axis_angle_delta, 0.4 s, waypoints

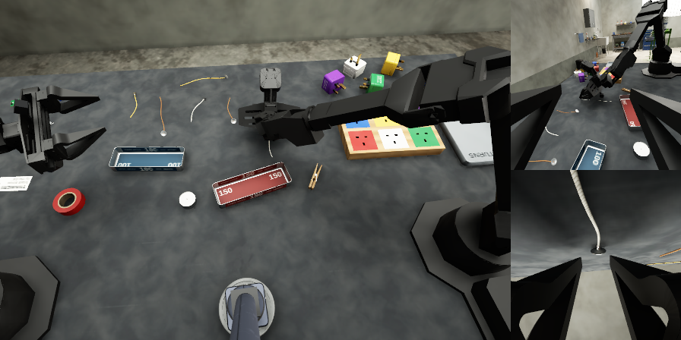R 483 -112 845, 80 -6 -59, 10 99 3, 27. L 316 219 1055, 24 -97 -8, -96 -22 -15, 66. Camera -61 -15 1421, 52 -6 -85, -14 -99 -1

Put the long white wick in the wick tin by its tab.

right position: 0.3 0.1 -1.0; rotation: 0.02 -0.22 0.97 0.4
left position: 0.0 0.0 0.0; rotation: 0.31 -0.93 0.19 0.1
